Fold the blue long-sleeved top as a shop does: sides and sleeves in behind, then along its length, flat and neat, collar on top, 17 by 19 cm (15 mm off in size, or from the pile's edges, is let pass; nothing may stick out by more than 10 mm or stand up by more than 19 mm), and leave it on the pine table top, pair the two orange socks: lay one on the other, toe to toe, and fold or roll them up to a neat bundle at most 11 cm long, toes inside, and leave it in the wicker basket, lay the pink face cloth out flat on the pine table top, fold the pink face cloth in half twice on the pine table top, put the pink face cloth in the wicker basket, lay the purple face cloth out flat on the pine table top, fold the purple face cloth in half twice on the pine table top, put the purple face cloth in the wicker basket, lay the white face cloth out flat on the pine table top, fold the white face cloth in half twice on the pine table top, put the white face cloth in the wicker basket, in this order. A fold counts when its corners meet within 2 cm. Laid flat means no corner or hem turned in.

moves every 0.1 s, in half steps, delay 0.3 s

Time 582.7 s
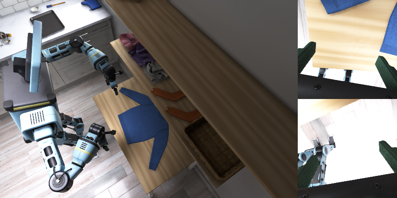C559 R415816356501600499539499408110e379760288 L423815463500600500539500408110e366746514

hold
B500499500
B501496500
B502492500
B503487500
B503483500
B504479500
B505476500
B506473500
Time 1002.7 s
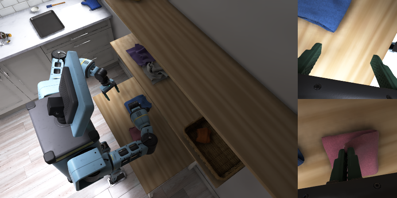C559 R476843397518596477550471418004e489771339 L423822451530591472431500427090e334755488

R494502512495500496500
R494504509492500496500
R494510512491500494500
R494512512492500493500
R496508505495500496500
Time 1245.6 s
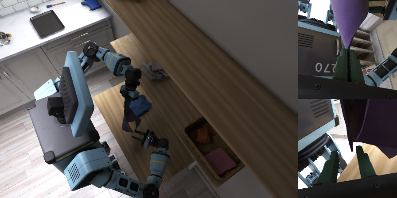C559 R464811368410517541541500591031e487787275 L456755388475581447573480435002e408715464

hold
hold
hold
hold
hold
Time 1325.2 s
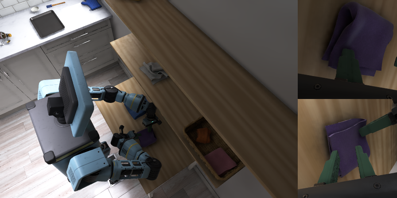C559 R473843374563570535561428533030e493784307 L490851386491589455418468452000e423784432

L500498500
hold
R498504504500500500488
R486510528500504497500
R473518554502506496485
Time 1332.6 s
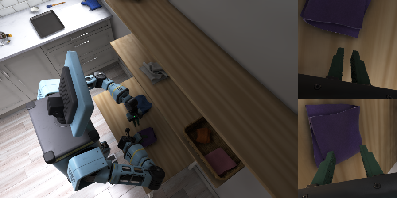C559 R482842369558572538560430539045e496777294 L467842396512592463409495458018e399786464

R495518489503470498500 L512514445514500505500
R497520492503472498500e491494457 L513514451514500505500
R498520494502482499500e488506467 L508514467510500503500
R500520497e490514483 L504514482507500502500
R501518502 L501514492
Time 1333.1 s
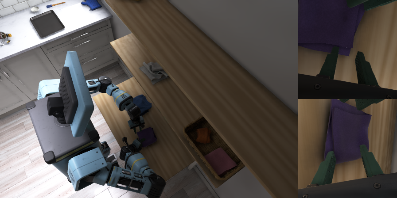C559 R479846365548567556544426551045e496773282 L470845383508595471409495460031e409786454

R501514502 L502510496503500500500
R503508500 L500506497
hold
hold
hold
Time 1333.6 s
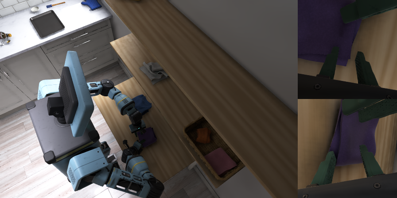C559 R479850365545567559540426553045e494775278 L471848378506597476409495460031e414787447

L501508502
L501514502
L500516503
L500514503
hold
hold
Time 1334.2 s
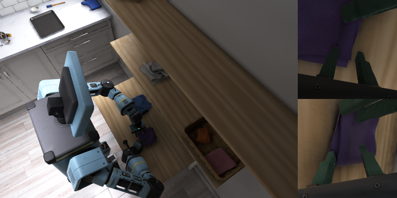C559 R480850364545567559541426553045e494776278 L471850379506597476409495459031e413788447

hold
L500502497
L502504496501500502496
L503504498
L504500499500500500495
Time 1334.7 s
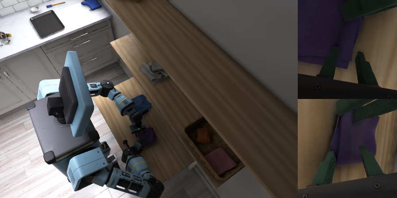C559 R480850364545567559541426553045e494775278 L471852379506597476409495459031e413788446

hold
L503500500500500500496
L504500502
L504500502500500500496
hold
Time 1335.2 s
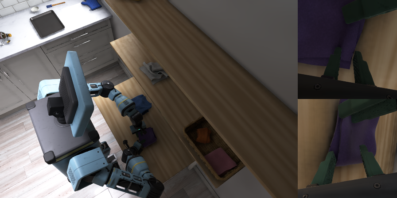C559 R480850364545567559541426553045e494775278 L472852379505597476409495459019e414788445

L503500500
hold
hold
hold
L501502502500500500495
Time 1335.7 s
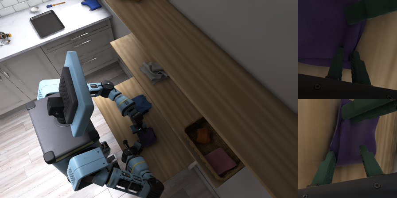C559 R480850364545567559541426553045e494775278 L473852379505597476409495459015e414788445

hold
hold
hold
hold
hold
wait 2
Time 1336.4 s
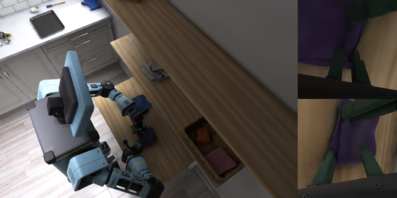C559 R480850364545567559541426553045e494775278 L473852379505597476409495459015e414788445

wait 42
L502500499500500500497
L503500500
hold
hold
L500500500500500500495
hold
L501500502
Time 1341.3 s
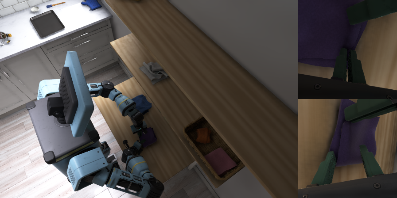C559 R480850364545567559541426553045e494775278 L473852379505597476409495459005e414788445

hold
hold
hold
L498496501496500498500
L500492503493500498500
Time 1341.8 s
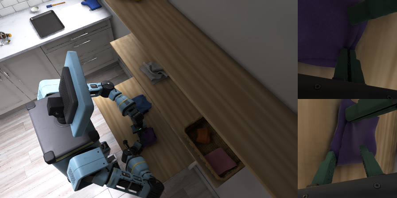C559 R480850364545567559541426553045e494775278 L473852379505597476409495460002e414788445

L498492504492500496500
L498494504492500496500
L498496504492500496500
L499498506493500498500
L499500508493500498500
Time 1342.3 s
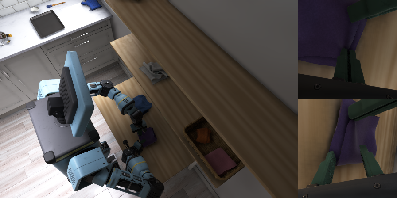C559 R480850364545567559541426553045e494775278 L473851380507596472409495460002e412788447

L499500508493500498500
L500500510493500498500
L500500510493500498500
L500500510493498498500
L500500510
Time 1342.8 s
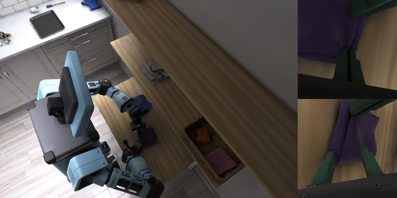C559 R480850364545567559541426553045e494775278 L473850382511593465408495460002e409790451

L499500506497500500500
L501500502
hold
hold
R497490500500506500500
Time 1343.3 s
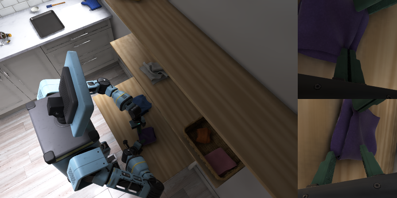C559 R480850364545567559541426553045e494775278 L473850384512591461409495460002e406790454

R496480501500512500500
R498482507500518500500
R502490513500522500500
R504496519500522500500
R506498515500522500500
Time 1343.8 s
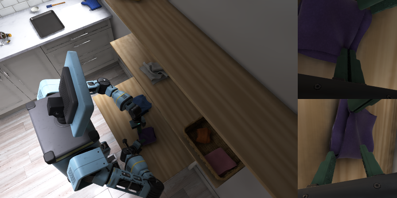C559 R479848365549567556544426550045e494776279 L473850384512591461409495460002e406790454

R505502511500516500500
R505510504499508498500
R503518500500504500500
R503520500500504500500
R502514499
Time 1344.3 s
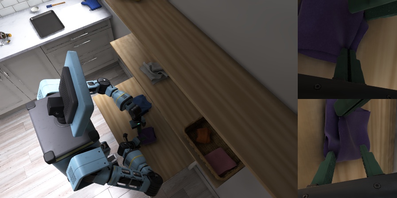C559 R480847368558567547552426542045e493782287 L473850384512591461409495460002e406790454

hold
hold
R502502496e503494500
R502502493e503494498
R503502490e502496493
R502502489e500496490
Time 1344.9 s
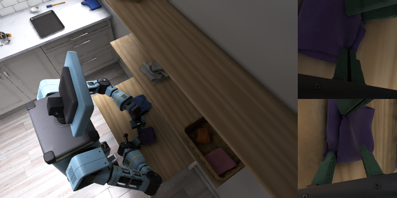C559 R481850368559567545553425541044e492784288 L473850384512591461409495460002e406790454

R503500490
R502500493
R501502494
hold
hold
